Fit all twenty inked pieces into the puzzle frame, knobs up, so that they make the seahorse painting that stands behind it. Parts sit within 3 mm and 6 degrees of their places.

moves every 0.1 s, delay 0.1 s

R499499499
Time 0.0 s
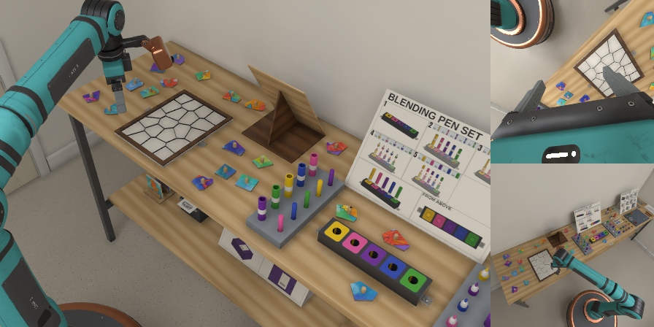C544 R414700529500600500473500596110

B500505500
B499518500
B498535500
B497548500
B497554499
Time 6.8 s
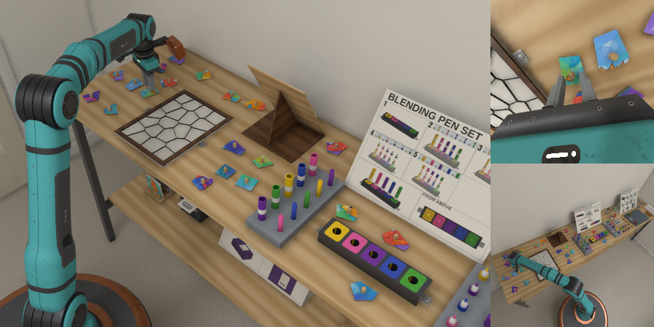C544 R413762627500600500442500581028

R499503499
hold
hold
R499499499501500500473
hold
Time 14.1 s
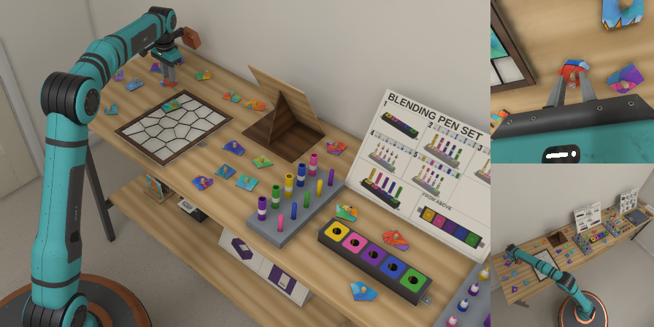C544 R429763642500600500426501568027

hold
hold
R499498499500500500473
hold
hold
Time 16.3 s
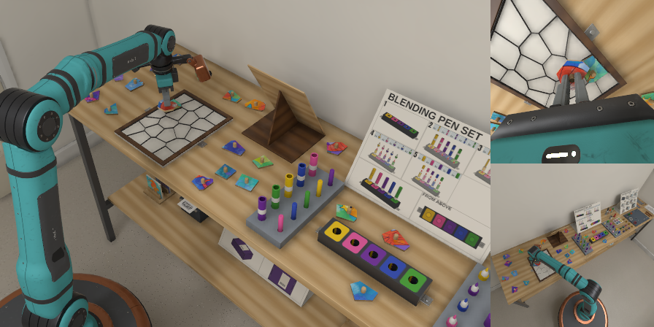C544 R433753590500600501479499598011

R502515479499506500500
R500515491
R500511498
hold
hold
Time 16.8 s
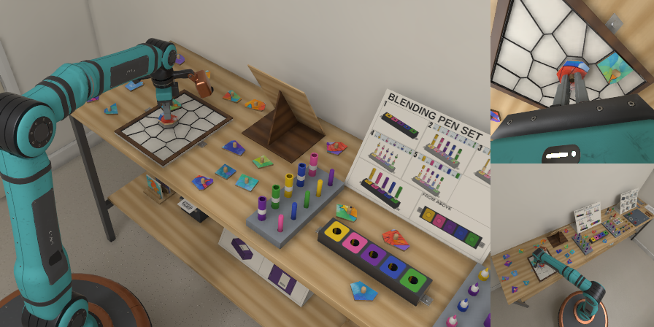C544 R434759583500600500487500599011

hold
R499503499
R499507499
R499509498
R499507499
hold
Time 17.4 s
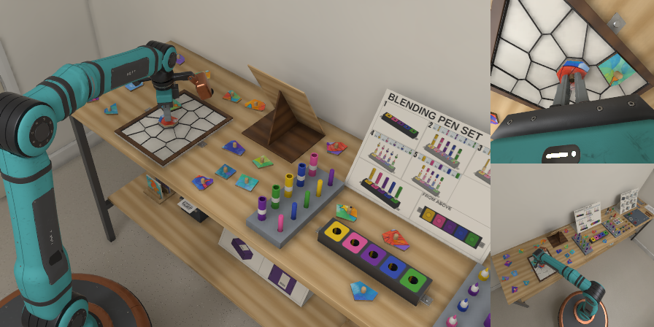C544 R434761583500600500487500599011

R499501499501500499516
hold
hold
R500499499500500500500
hold
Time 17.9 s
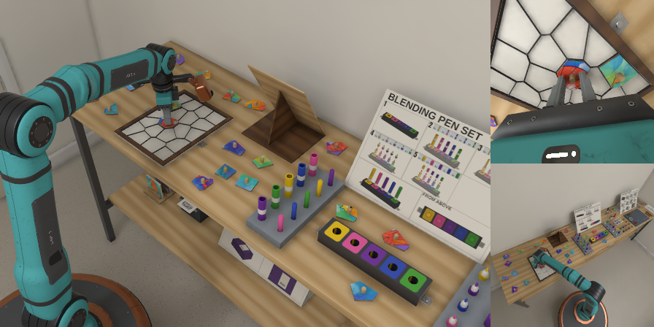C544 R434762583500600500487500599027

hold
R499498499
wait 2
R498488500
R494478501
R480472505
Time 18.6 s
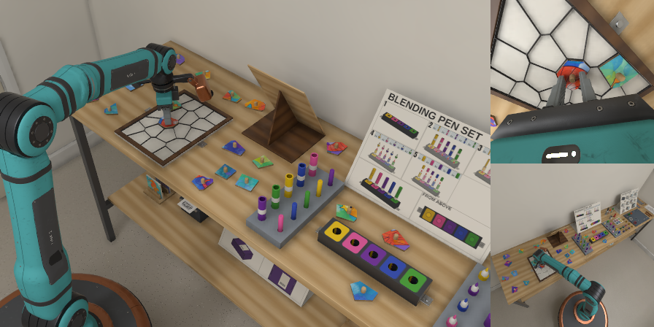C544 R434762583500600500487500599027

R465475510
R450482516
R443489518
R439495519
R439498519
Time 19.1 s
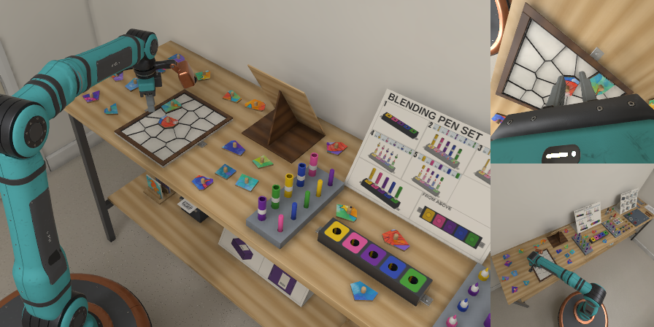C544 R418753588501600500487500599027

R439499519
R440499519
R443499517
R450499515
R465503510
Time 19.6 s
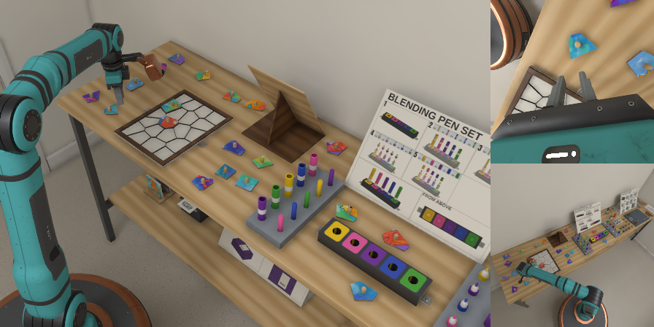C544 R392752598501600500487500599027

R479506506
R491506502
hold
hold
hold
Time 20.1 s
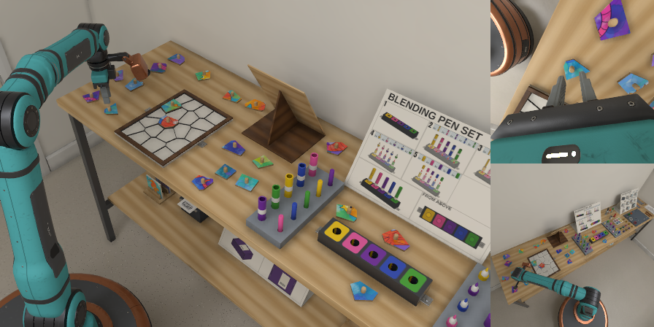C544 R382755601501600500487500599027

R499508499
R499518498
R499524498
R500522498
R500515499
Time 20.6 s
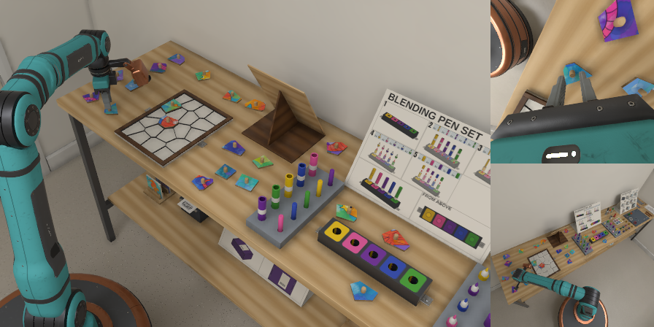C544 R382761601500600500487500599027

R500509499
R499503499
hold
R499499499
R499498499500500500473
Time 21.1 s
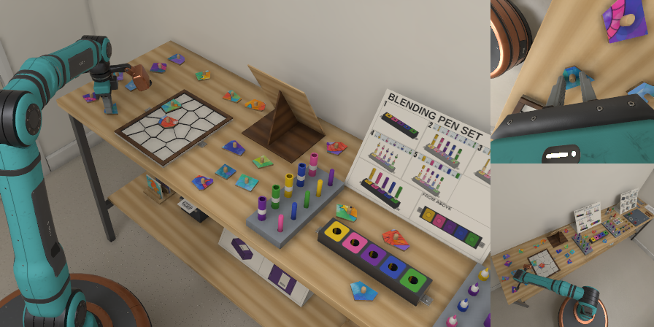C544 R382765601500600500487500599027

hold
hold
R500499499
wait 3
R501487499
R504476499500499500500
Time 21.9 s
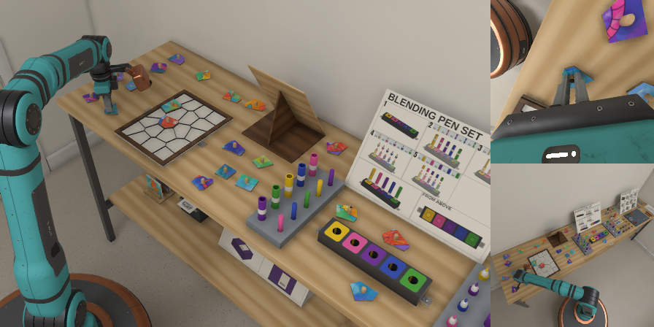C544 R382765601500600500487500599011

R514468497500494500500
R524471495500486500500
R531479494500472500500
R533486494500460500500
R532493494500453500500
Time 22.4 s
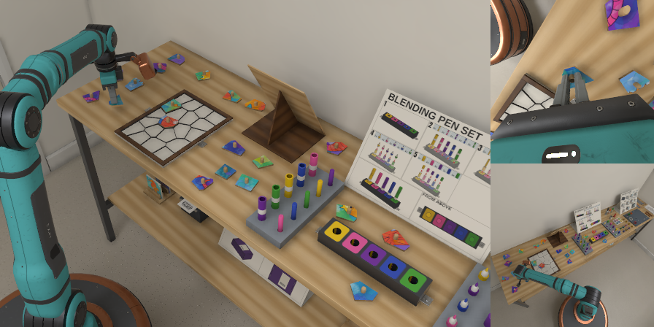C544 R389754600500600500472500596011

R531496494500451500500
R530497495501451500500
R529497495501451499500
R528498495501451499500
R528498494500451499500
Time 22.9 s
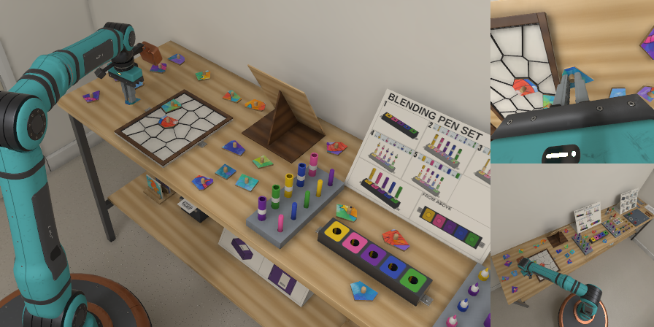C544 R403752597500600500414500551011

R529499494500450500500
R530499494500450500500
R530500495500451500500
R529501495500453500500
R525504495500461500500
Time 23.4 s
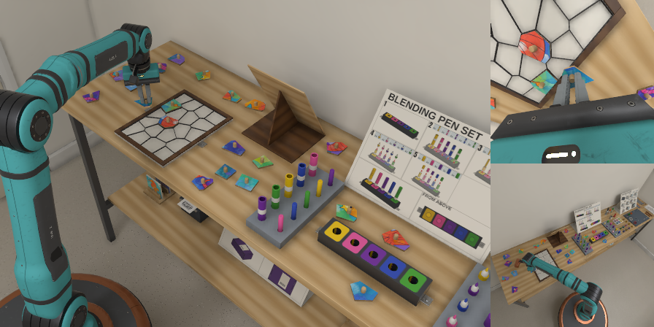C544 R417753595500600500403500476011

R521509495500472500500
R513514497500485500500
R506516498
R501512499
R499505499500500499500
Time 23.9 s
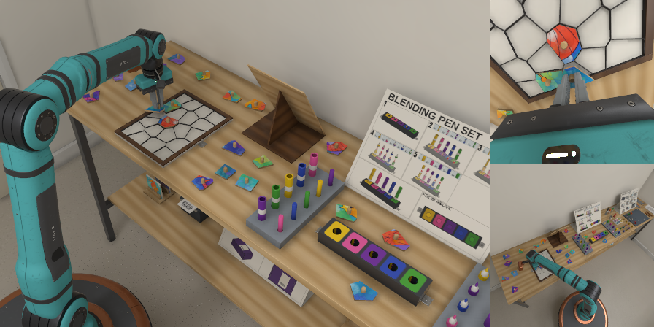C544 R425758594500600500420500440011

hold
R499498499
hold
R499499499
R499503499500499500500
R499506499
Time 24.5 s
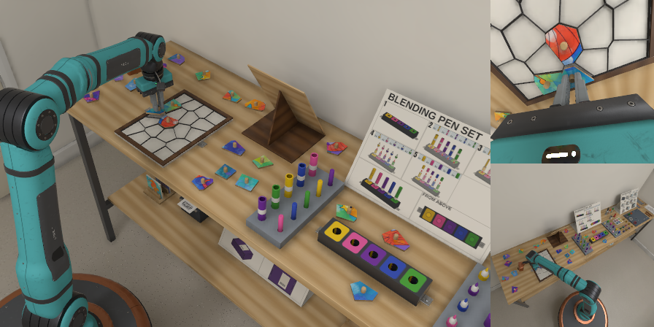C544 R425759594500600500420500440011

R499508499
R500506499
R500504499
R500501499500500500516
hold
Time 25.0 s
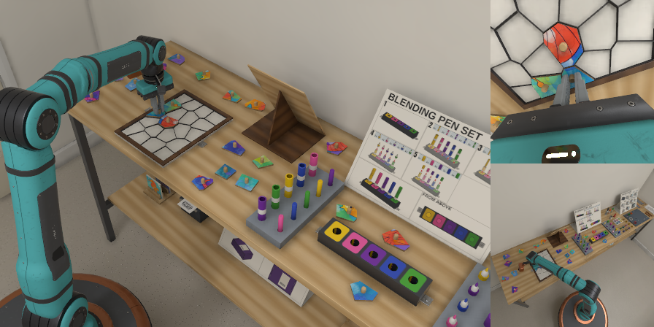C544 R425762594500600500421500439011

R499499499
hold
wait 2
R500488498
R502478494
R509472482
